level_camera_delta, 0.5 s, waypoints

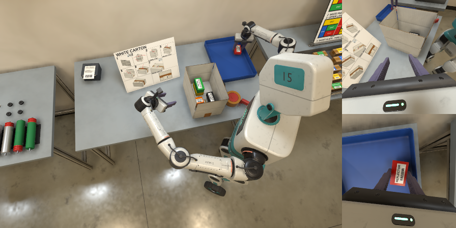R 553 1221 1152, 1 98 17, 100 0 -7, 53. L 0 1010 568, 48 71 52, 73 0 -68, 70. Base. Camera 1264, 1 91 42, 100 -1 0

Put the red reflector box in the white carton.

R429356404506434501490 L500500499 B500500500
